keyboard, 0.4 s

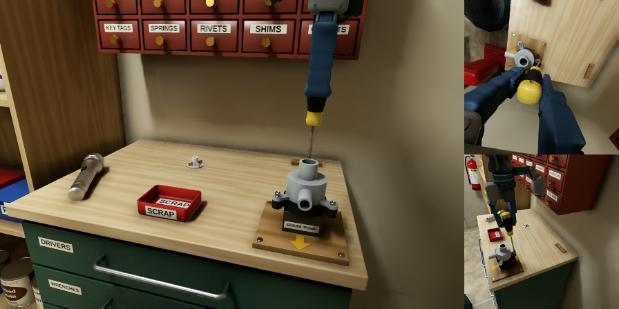R 136 47 458, 3 99 10, 28 -10 95, 31. Camera 284, 1 34 94, 100 -3 0

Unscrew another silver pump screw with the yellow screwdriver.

> a12 f1 s3 k2 q47 l6 x9
